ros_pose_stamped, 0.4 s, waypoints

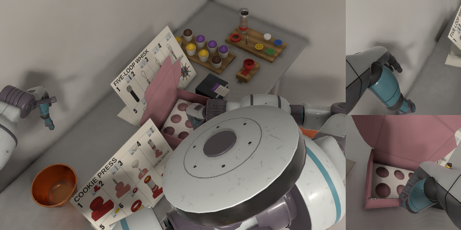R 566 -196 880, 1 0 -100, 99 15 1, 0, tips 19 51 152, 25 65 155, 9 56 79. L 716 324 1162, -1 0 -100, -99 16 1, 60, tips 21 -3 153, 22 -113 155, 9 -54 93. Base. Camera -206 154 2159, 56 -18 -81, -44 -89 -10
right_pose: {position: {x: 0.5655, y: -0.1962, z: 0.8803}, orientation: {x: 0.653, y: 0.757, z: 0.003, w: 0.003}}
right_gripper: {position: 0.0000}
right_thumb: {thumb_x: 0.0189, thumb_y: 0.0506, thumb_z: 0.1522}
right_index: {index_x: 0.0255, index_y: 0.0653, index_z: 0.1547}
right_middle: {middle_x: 0.0087, middle_y: 0.0557, middle_z: 0.0786}
left_pose: {position: {x: 0.7164, y: 0.3241, z: 1.1622}, orientation: {x: 0.646, y: -0.763, z: -0.002, w: 0.003}}
left_gripper: {position: 0.0601}
left_thumb: {thumb_x: 0.0215, thumb_y: -0.0029, thumb_z: 0.1534}
left_index: {index_x: 0.0216, index_y: -0.1126, index_z: 0.1548}
left_middle: {middle_x: 0.0085, middle_y: -0.0542, middle_z: 0.0931}
base: {forward: 0.0000, left: 0.0000, turn_left: 0.000}

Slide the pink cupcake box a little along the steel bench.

right_pose: {position: {x: 0.5550, y: -0.1688, z: 0.8802}, orientation: {x: 0.633, y: 0.774, z: 0.003, w: 0.003}}
right_thumb: {thumb_x: 0.0260, thumb_y: 0.0642, thumb_z: 0.1475}
right_index: {index_x: 0.0268, index_y: 0.0524, index_z: 0.1497}
right_middle: {middle_x: 0.0087, middle_y: 0.0557, middle_z: 0.0785}
left_pose: {position: {x: 0.7163, y: 0.3240, z: 1.1622}, orientation: {x: 0.646, y: -0.763, z: -0.002, w: 0.003}}
left_gripper: {position: 0.0599}
left_thumb: {thumb_x: 0.0214, thumb_y: -0.0030, thumb_z: 0.1534}
left_index: {index_x: 0.0217, index_y: -0.1128, index_z: 0.1548}
left_middle: {middle_x: 0.0088, middle_y: -0.0542, middle_z: 0.0928}
